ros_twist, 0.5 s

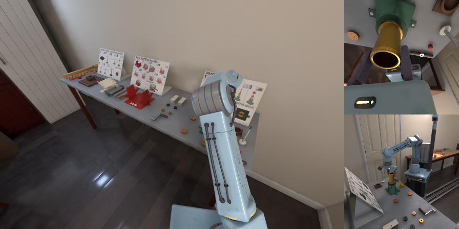R 621 -21 177, 0 -1 -100, 3 -100 1, 57. Base. Camera 24 195 641, 75 9 -65, 12 -99 0

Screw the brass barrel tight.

twist: {linear: {x: 0.044, y: 0.031, z: 0.001}, angular: {x: -0.01, y: 0.00, z: 2.03}}
gripper: {position: 0.057}
cmd_vel: {linear: {x: 0.000, y: 0.000}, angular: {z: 0.000}}
